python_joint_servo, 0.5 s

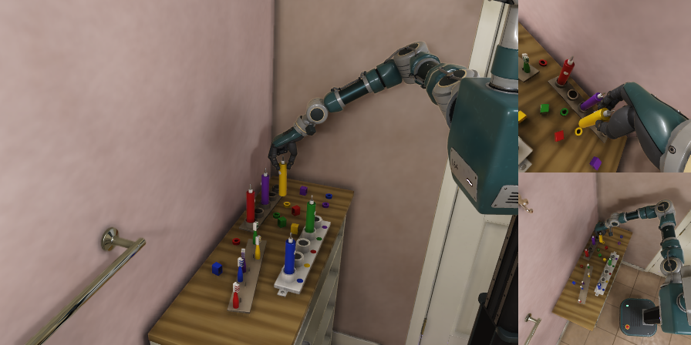R joints 55 92 -88 87 95 -21 -3, 440 -556 1031, -1 0 -100, 100 -9 -1, 19, tips 15 29 124, 24 62 126, 6 63 125, -10 42 57, -22 41 51. Torso joints 902. Base. Camera 489 792 1703, 2 -89 -46, -100 -3 1
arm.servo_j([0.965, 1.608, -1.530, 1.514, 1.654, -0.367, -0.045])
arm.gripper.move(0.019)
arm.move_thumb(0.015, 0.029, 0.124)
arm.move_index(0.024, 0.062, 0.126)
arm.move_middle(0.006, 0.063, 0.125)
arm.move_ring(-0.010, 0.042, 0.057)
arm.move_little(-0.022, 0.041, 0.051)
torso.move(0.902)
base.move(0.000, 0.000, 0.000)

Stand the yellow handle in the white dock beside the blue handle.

arm.servo_j([0.982, 1.589, -1.520, 1.594, 2.177, -0.545, -0.969])
arm.gripper.move(0.004)
arm.move_thumb(0.017, 0.051, 0.117)
arm.move_index(0.022, 0.049, 0.121)
arm.move_middle(0.005, 0.054, 0.121)
arm.move_ring(-0.011, 0.042, 0.056)
arm.move_little(-0.021, 0.041, 0.052)
